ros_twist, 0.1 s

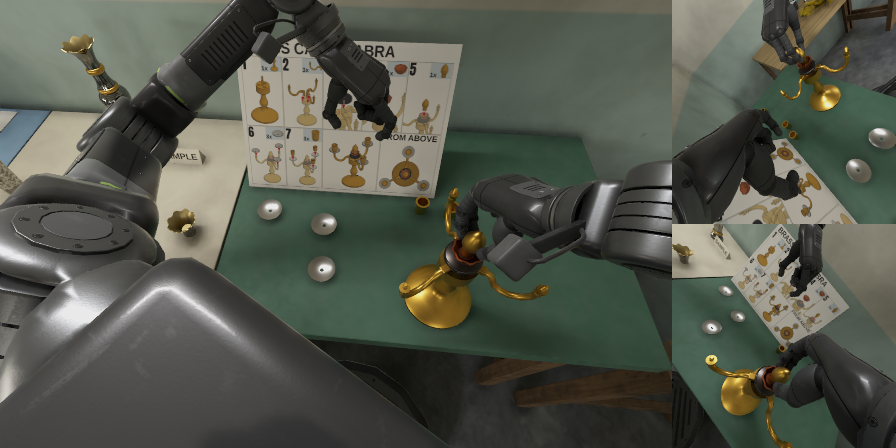R 342 19 219, -2 1 -100, 61 79 0, 20, tips 14 30 124, 23 65 126, 6 65 125, -10 43 56, -22 42 51. L 423 259 222, 0 -1 -100, -20 98 0, 40, tips 15 -9 116, 15 -84 117, 6 -44 74, -10 -40 66, -21 -39 59. Base. Head 35 57. Camera 69 42 609, 41 32 -85, 58 -82 -2

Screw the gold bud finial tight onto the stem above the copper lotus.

right_twist: {linear: {x: -0.003, y: 0.002, z: 0.001}, angular: {x: -0.01, y: 0.05, z: -2.01}}
right_gripper: {position: 0.005}
right_thumb: {thumb_x: 0.000, thumb_y: 0.000, thumb_z: 0.000}
right_index: {index_x: 0.000, index_y: 0.000, index_z: 0.000}
right_middle: {middle_x: 0.000, middle_y: 0.000, middle_z: 0.000}
right_ring: {ring_x: 0.000, ring_y: 0.000, ring_z: 0.000}
right_little: {little_x: 0.000, little_y: 0.000, little_z: 0.000}
left_twist: {linear: {x: 0.000, y: 0.000, z: 0.000}, angular: {x: 0.00, y: 0.00, z: 0.00}}
left_gripper: {position: 0.040}
left_thumb: {thumb_x: 0.000, thumb_y: 0.000, thumb_z: 0.000}
left_index: {index_x: 0.000, index_y: 0.000, index_z: 0.000}
left_middle: {middle_x: 0.000, middle_y: 0.000, middle_z: 0.000}
left_ring: {ring_x: 0.000, ring_y: 0.000, ring_z: 0.000}
left_little: {little_x: 0.000, little_y: 0.000, little_z: 0.000}
cmd_vel: {linear: {x: 0.000, y: 0.000}, angular: {z: 0.00}}
head: {pan: 0.00, tilt: 0.00}
